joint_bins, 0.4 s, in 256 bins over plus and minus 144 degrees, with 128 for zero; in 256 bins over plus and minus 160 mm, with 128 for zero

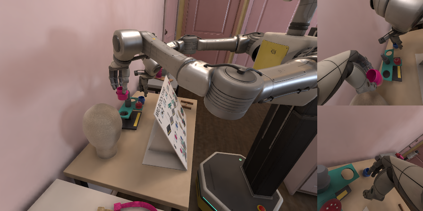R joints 84 22 -73 60 -128 103 -65, 723 -60 149, 2 -1 -100, 44 -90 2, 50, tips 13 17 134, 25 83 135, 7 84 135, -11 84 131. L joints 72 51 -53 85 86 -65 -5, 772 180 274, 2 1 -100, -63 78 -1, 38, tips 14 -23 134, 25 -78 135, 6 -77 136, -11 -72 131. Torso joints 657. Base. Camera 556 786 558, 7 -86 -50, -99 -11 5

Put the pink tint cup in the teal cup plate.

128 128 128 128 128 128 128 123 128 128 128 128 128 128 128 128 128 128 128 128 126 120 127 119 129 131 116 57 128 128 128 128 128 128 128 128 128 128 128 128 128 128 128 128
